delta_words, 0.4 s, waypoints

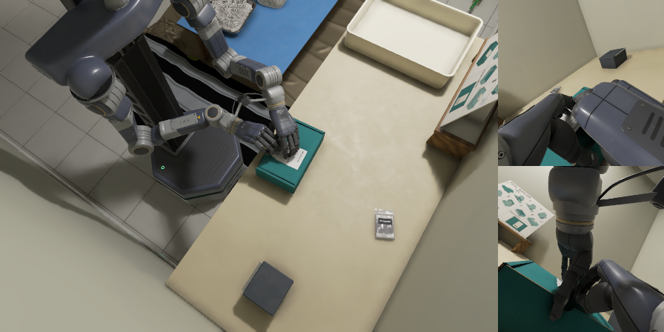R 14 1102 500, 70 57 -43, 49 -82 -30, 0, tips 15 42 124, 21 53 125, 4 54 124, -13 51 122, -28 52 109. L 26 1119 507, -8 94 -34, -51 25 82, 86, tips 15 4 124, 21 -98 125, 5 -98 124, -12 -98 121, -28 -97 106. Base. Camera 1194, -7 93 36, 100 7 0

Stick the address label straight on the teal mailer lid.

R left 1 up 4 tipaway 0 open 2t500497500i500503500m500503500r500504500l500504500 L left 1 down 12 tipaway 2 tipleft 2 close 1t500500500i500500500m497501503r499501500l500499500 B500500500
